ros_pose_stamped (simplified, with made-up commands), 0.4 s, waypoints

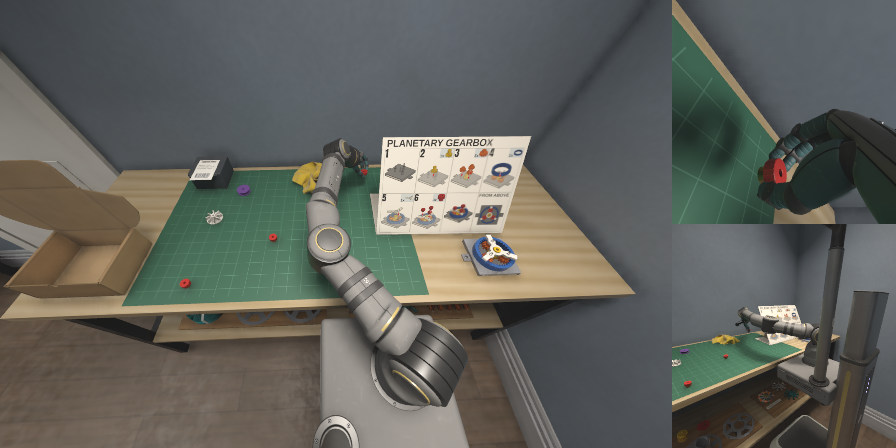R 677 28 70, 0 -43 -90, 93 -33 15, 20, tips 13 23 104, 20 55 105, 6 56 105. Base. Camera 14 157 615, 61 -2 -79, -4 -100 0
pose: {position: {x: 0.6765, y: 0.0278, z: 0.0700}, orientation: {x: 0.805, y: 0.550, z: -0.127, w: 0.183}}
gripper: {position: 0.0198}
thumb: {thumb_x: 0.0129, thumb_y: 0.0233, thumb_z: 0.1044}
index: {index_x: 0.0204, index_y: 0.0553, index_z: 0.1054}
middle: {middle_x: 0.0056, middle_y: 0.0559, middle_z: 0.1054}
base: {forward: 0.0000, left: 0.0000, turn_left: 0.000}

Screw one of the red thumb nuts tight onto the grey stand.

pose: {position: {x: 0.5983, y: 0.0670, z: 0.0914}, orientation: {x: 0.697, y: 0.689, z: -0.080, w: 0.183}}
gripper: {position: 0.0050}
thumb: {thumb_x: 0.0130, thumb_y: 0.0309, thumb_z: 0.1023}
index: {index_x: 0.0199, index_y: 0.0519, index_z: 0.1045}
middle: {middle_x: 0.0055, middle_y: 0.0523, middle_z: 0.1044}
